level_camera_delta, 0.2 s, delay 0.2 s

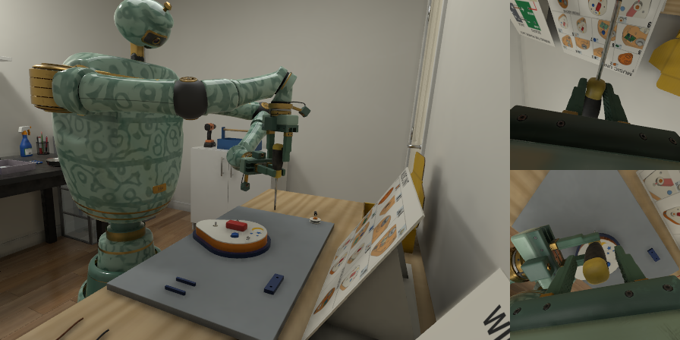R 73 127 874, 1 100 -1, 59 -1 -80, 60. L 73 176 873, 59 6 -81, 81 1 59, 26. Base. Camera 1150, 1 19 98, 100 -4 0

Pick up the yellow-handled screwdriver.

R500507500500500500500 L500500500500500500474 B500500500
